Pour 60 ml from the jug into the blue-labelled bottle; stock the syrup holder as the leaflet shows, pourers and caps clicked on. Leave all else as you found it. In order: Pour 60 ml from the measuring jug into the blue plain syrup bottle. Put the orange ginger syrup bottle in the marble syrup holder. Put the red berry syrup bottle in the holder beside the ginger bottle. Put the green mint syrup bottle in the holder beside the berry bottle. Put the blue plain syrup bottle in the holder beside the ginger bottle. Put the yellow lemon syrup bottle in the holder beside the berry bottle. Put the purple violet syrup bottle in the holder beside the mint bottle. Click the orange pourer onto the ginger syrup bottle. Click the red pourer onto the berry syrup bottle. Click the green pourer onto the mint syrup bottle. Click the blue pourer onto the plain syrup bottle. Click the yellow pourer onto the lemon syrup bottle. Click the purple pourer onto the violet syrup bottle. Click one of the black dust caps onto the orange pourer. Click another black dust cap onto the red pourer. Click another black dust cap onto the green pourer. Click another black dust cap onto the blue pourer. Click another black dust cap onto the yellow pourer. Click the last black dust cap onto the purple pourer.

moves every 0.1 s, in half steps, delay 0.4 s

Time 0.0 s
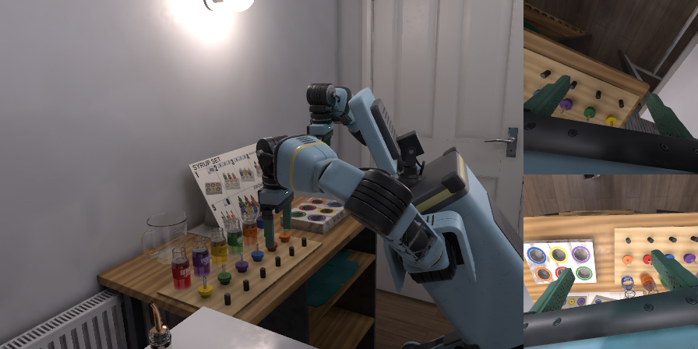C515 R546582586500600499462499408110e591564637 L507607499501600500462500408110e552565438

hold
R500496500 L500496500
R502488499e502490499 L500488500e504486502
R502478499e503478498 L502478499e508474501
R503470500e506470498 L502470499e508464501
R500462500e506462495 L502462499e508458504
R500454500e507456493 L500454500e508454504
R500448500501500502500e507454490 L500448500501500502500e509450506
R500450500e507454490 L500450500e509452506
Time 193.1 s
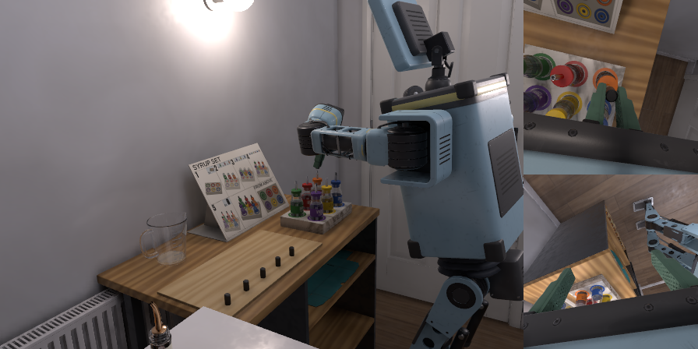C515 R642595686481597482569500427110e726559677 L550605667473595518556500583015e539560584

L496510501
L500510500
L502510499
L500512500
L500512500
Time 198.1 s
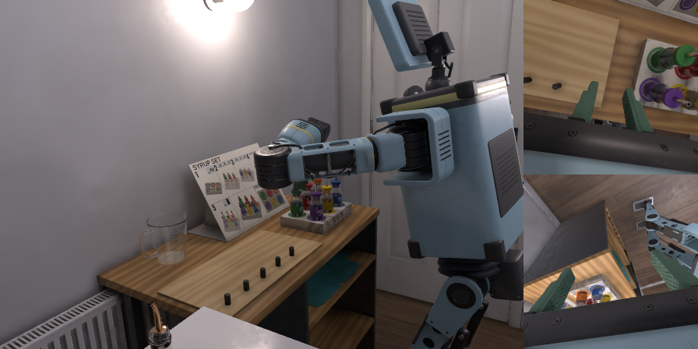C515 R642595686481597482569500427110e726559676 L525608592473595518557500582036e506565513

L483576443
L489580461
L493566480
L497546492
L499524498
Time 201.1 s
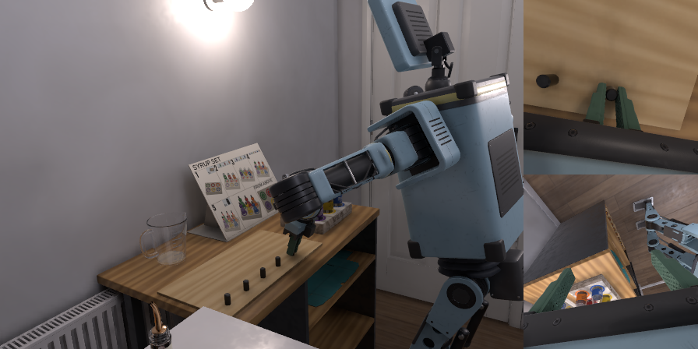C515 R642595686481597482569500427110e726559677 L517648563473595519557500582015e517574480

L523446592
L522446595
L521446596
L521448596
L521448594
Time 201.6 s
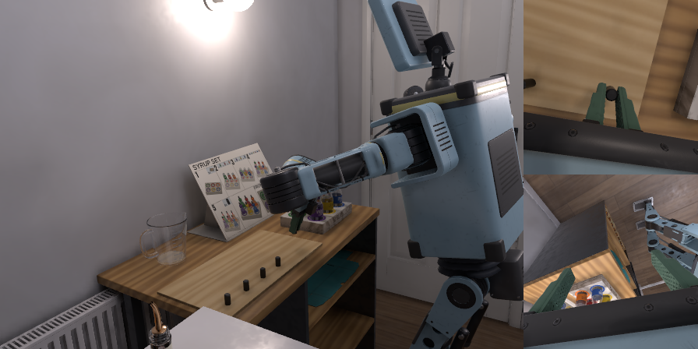C515 R642595686481597482569500427110e726559677 L521634580474595519557500582015e510574497

L521448594
L521448594e511470601
L521448594
L522448595
L522448595
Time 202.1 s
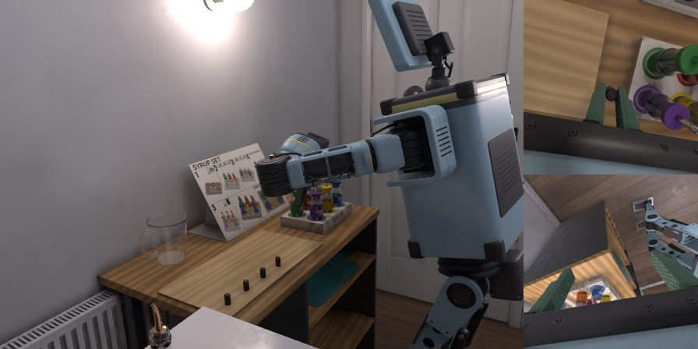C515 R642595686481597483569500427110e726559677 L527619606474595518557500582015e508572526

L522452595
L521466594
L519486587
L514512559
L506528528
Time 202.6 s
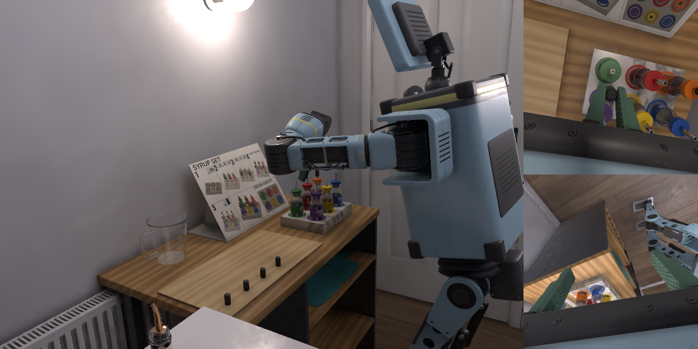C515 R642595686481597483569500427110e726559677 L533605631474595518557500582015e514564553

L499524506
hold
hold
L500502500
hold
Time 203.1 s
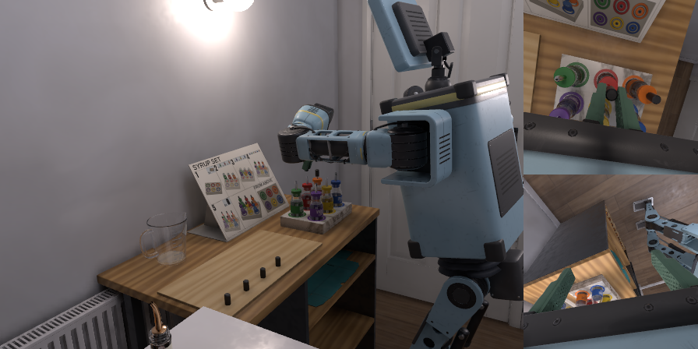C515 R643595686481597482569500427110e726559677 L538603650473595518557500582015e523562569

hold
L500502500
L502506499
L504510499
L503510498
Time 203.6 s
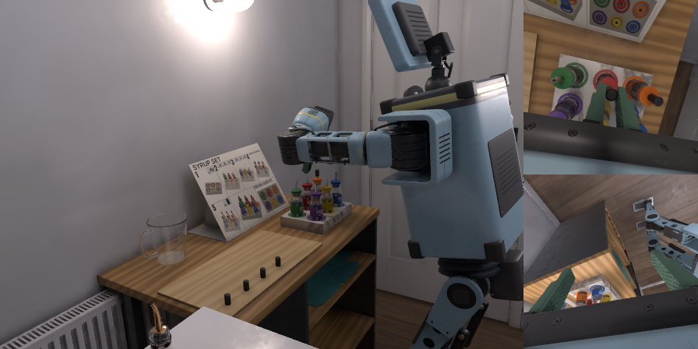C515 R642595686481597482569500427110e726559677 L538605650473595519557500582015e523563569

L502512499
L500512500
L500512500
L500512500
L500512500
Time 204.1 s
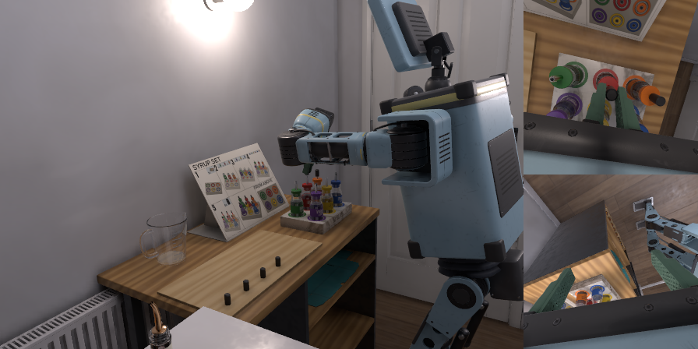C515 R642595686481597482569500427110e726559677 L538606649473595519557500582015e523564568

L500512500
L500512500
L500510500
L500510500
L500510500
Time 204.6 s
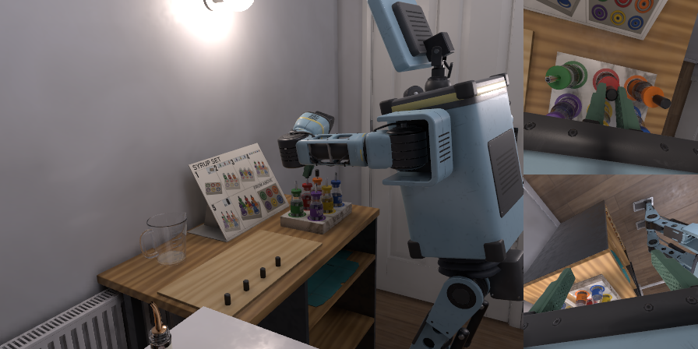C515 R642595686481597482569500427110e726559677 L538610649473595519557500582015e523566568

L500512500
L499512498
L499516498
L499520498
L500524500
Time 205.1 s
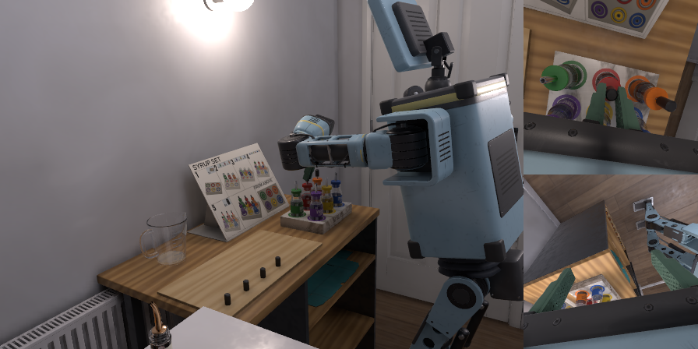C515 R642595686481597482569500427110e726559677 L538613649473595519557500582015e523568568

L498502501500500500500
L498502501499500498500
L498502501
hold
hold
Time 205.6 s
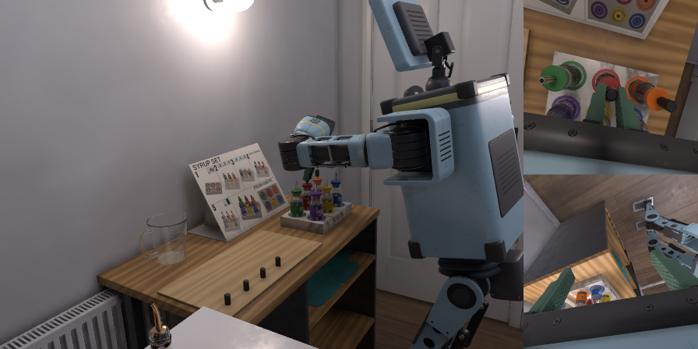C515 R643595685481597482569500427110e726559677 L538613649473594520557499582015e523568568

hold
L500502500500500500518
hold
hold
hold
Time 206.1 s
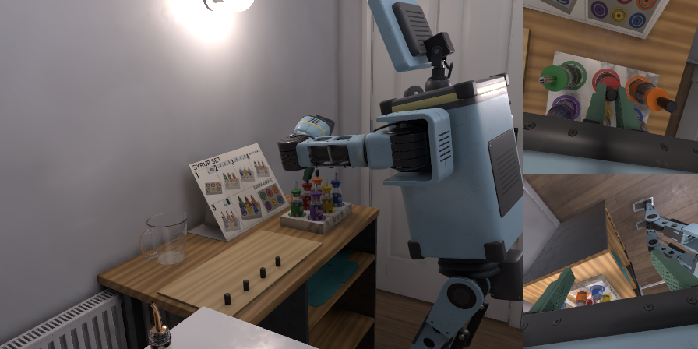C515 R643595685481597482569500427110e726559677 L538613649473594519557500582015e523568568

hold
hold
L500474500
L498450494499500498503
L489454464
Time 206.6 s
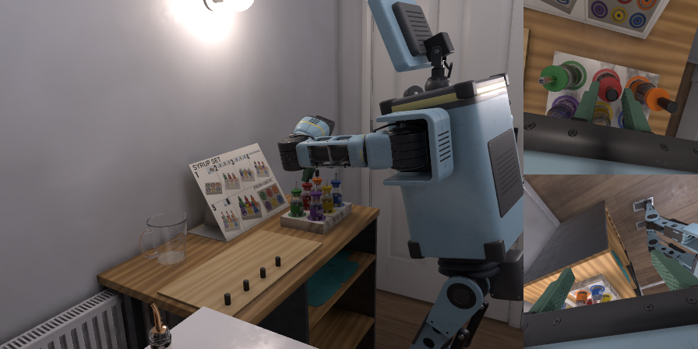C515 R642595686481597482569500427110e726559677 L538613649473594519557500582033e523568568

L478478429
L471496410
L468510402
L470518401
L471522400
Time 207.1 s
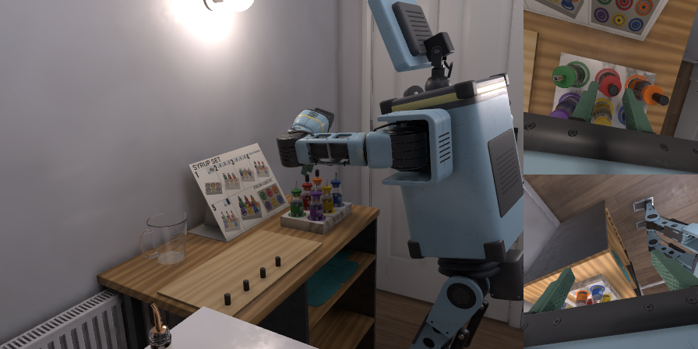C515 R642595686481597482569500427110e726559677 L538606648473595519557500582036e521564566

L471524402
L470524401
L470524401e487502393
L470526401
L471524402
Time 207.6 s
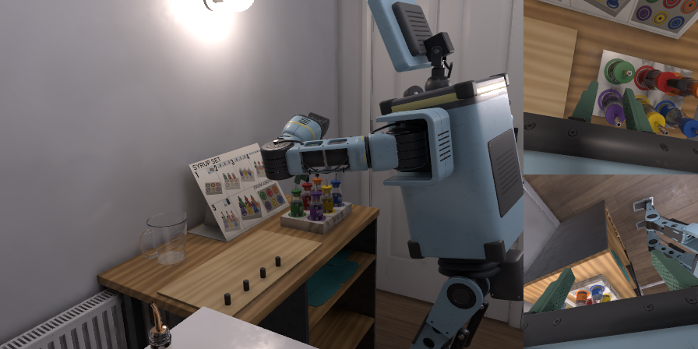C515 R642595686481597482569500427110e726559677 L529608620474595519557499582036e510568541

L471524402
L469524404498500501500
L469524404
L470526401
L471528402
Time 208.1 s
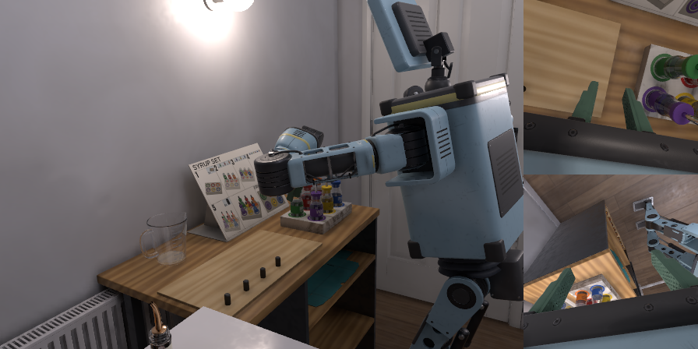C515 R642595686481597482569500427110e726559677 L521614593474595519557499582036e507569512

L472532404
L472536407
L473544416
L477550428
L486548453
